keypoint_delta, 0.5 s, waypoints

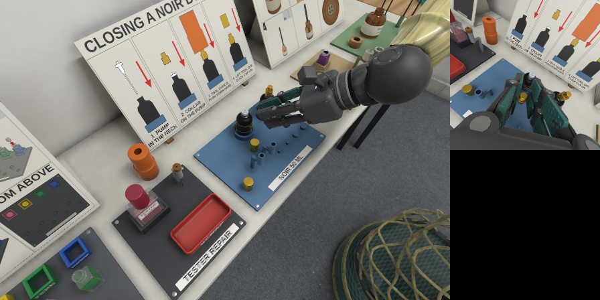R 94 408 369, -69 66 28, 37 -1 93, 18. Base. Camera 524, -1 83 56, 100 2 0

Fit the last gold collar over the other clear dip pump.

R427449540500497500494498490 B500500500
